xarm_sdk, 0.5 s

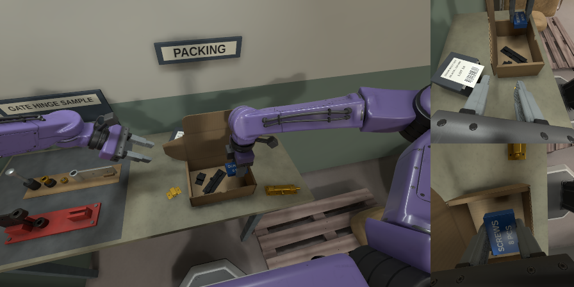R 424 -151 124, 0 -1 -100, -100 -1 0, 44. L 494 133 190, -1 -77 -64, -97 16 -18, 43. Base. Camera 126 -13 629, 63 -12 -77, -19 -98 0
right.set_servo_cartesian([424.0, -150.6, 124.0, -179.7, -0.3, -89.4])
right.set_gripper_position(396)
left.set_servo_cartesian([494.4, 133.4, 190.0, -164.6, -48.4, -110.9])
left.set_gripper_position(385)
base.move(0.0, 0.0, 0.0)

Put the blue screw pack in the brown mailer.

right.set_servo_cartesian([424.6, -149.8, 123.4, -179.9, 0.0, -88.9])
right.set_gripper_position(361)
left.set_servo_cartesian([512.5, 127.1, 187.6, -179.5, -55.9, -89.6])
